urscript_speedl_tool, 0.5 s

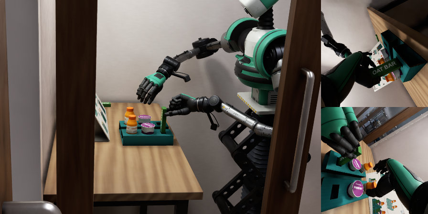R -23 548 1876, -43 88 -19, -27 -33 -91, 67, tips 15 5 125, 21 88 125, 4 87 125, -12 89 122, -27 87 109. L 59 568 1796, -94 28 -16, 17 -1 -99, 18, tips 15 -23 124, 15 -67 125, 7 -45 63, -10 -42 56, -22 -42 51. Base. Camera 699, 2 29 96, 100 -6 0

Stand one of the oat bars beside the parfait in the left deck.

speedl(in_tool([0.000, 0.000, 0.000, 0.00, 0.00, 0.00]), a=5) # right
rq_move(75) # right
set_thumb([0.000, 0.000, 0.000]) # right
set_index([0.000, 0.000, 0.000]) # right
set_middle([0.000, 0.000, 0.000]) # right
set_ring([0.000, 0.000, 0.000]) # right
set_little([0.000, 0.000, 0.000]) # right
speedl(in_tool([0.010, 0.000, 0.004, 0.00, 0.00, 0.00]), a=5) # left
rq_move(246) # left
set_thumb([0.000, 0.000, 0.000]) # left
set_index([0.000, 0.000, 0.000]) # left
set_middle([0.000, 0.000, 0.000]) # left
set_ring([0.000, 0.000, 0.000]) # left
set_little([0.000, 0.000, 0.000]) # left
set_base([0.000, 0.000, 0.000])
